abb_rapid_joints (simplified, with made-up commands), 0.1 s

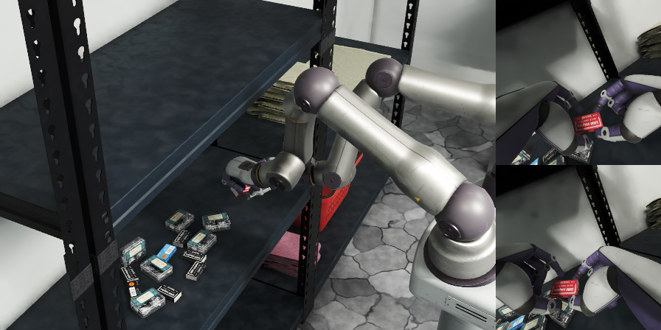R joints -21 82 94 4 -64 46, 636 100 700, 43 79 -44, 90 -41 15, 4, tips 15 30 137, 24 71 138, 6 32 79, -11 28 70. L joints -6 59 106 11 -42 -17, 641 140 718, 34 -16 -93, -94 2 -35, 21, tips 17 -21 137, 25 -81 138, 6 -35 96, -11 -30 86. Camera -320 1315 1811, 52 -65 -56, -78 -62 0
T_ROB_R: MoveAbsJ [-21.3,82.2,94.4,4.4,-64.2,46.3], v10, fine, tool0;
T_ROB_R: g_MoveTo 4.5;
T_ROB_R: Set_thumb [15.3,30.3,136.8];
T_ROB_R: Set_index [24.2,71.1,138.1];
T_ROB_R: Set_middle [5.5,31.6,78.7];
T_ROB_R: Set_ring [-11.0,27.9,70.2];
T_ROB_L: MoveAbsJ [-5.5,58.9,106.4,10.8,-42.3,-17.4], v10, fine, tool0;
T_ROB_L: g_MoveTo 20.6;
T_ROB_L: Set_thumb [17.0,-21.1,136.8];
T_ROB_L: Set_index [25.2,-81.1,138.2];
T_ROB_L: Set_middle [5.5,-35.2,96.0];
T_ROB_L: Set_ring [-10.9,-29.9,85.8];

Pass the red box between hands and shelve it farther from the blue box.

T_ROB_R: g_MoveTo 0.0;
T_ROB_R: Set_thumb [17.2,42.0,134.2];
T_ROB_R: Set_index [23.3,59.4,134.4];
T_ROB_R: Set_middle [5.5,31.6,78.6];
T_ROB_R: Set_ring [-10.9,28.0,69.8];
T_ROB_L: MoveAbsJ [-5.2,57.9,106.9,10.5,-41.9,-17.4], v40, fine, tool0;
T_ROB_L: g_MoveTo 21.2;
T_ROB_L: Set_thumb [16.1,-21.1,136.8];
T_ROB_L: Set_index [25.5,-81.3,138.1];
T_ROB_L: Set_middle [5.5,-36.5,97.8];
T_ROB_L: Set_ring [-10.8,-30.2,88.1];
